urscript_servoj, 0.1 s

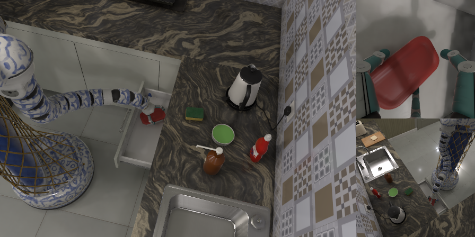R joints 30 2 -25 19 -44 -20 50, 758 -194 543, 46 -8 -88, 26 -94 23, 114, tips 0 -65 146, 55 32 147, -58 34 146. Torso joints 524. Camera 174 -1107 2254, 35 40 -85, 84 -54 9
servoj([0.5298, 0.0316, -0.4289, 0.3337, -0.7600, -0.3427, 0.8668])
rq_move(50)
set_thumb([0.000, -0.065, 0.146])
set_index([0.055, 0.032, 0.147])
set_middle([-0.058, 0.034, 0.146])
set_torso([0.524])

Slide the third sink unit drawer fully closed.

servoj([0.4927, 0.0267, -0.4437, 0.3554, -0.7779, -0.3589, 0.8429])
rq_move(23)
set_thumb([0.000, -0.073, 0.146])
set_index([0.062, 0.036, 0.147])
set_middle([-0.063, 0.037, 0.146])
